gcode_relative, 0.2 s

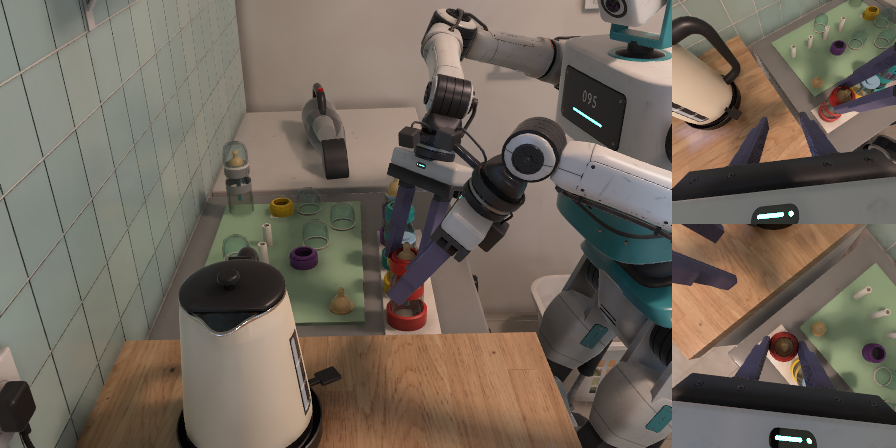R 505 139 128, 29 18 -94, 53 -85 0, 52. L 541 285 182, 47 -33 -82, -57 -82 0, 58. Base. Camera 738 1024 679, -12 -87 -47, -99 16 -4

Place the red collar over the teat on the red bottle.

T1 G91 G1 X0.2 Y0.0 Z-3.6 A0.0 B0.0 C0.0 S67.3
